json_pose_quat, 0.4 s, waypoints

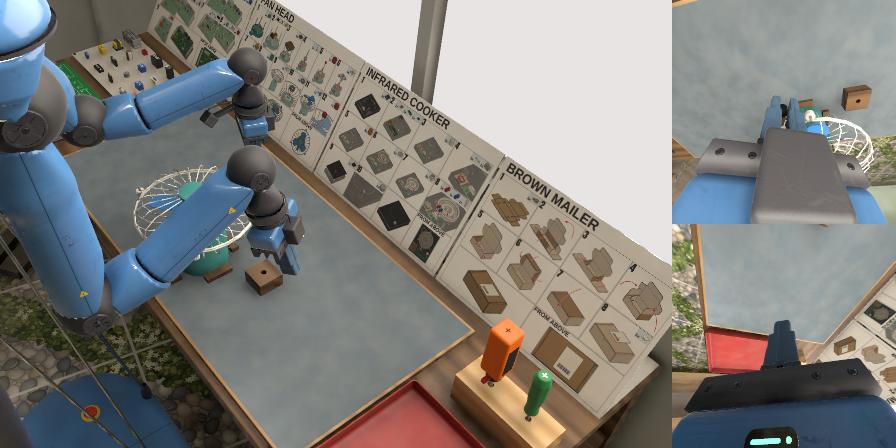R 410 -292 221, 20 -14 -97, 85 52 10, 0. L 549 36 178, 0 0 -100, -36 -93 0, 12. Base. Camera -65 -974 1131, 46 55 -70, 78 -62 3
{"right": {"position": [0.410, -0.292, 0.221], "rotation": [0.123, 0.490, 0.863, -0.013], "gripper": 0.000}, "left": {"position": [0.549, 0.036, 0.178], "rotation": [0.001, -0.983, 0.183, -0.001], "gripper": 0.012}, "base": [0.000, 0.000, 0.000]}

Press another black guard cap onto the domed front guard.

{"right": {"position": [0.403, -0.199, 0.227], "rotation": [0.168, 0.156, 0.973, 0.004]}, "left": {"position": [0.523, 0.000, 0.195], "rotation": [0.001, -1.000, 0.004, 0.002], "gripper": 0.000}}
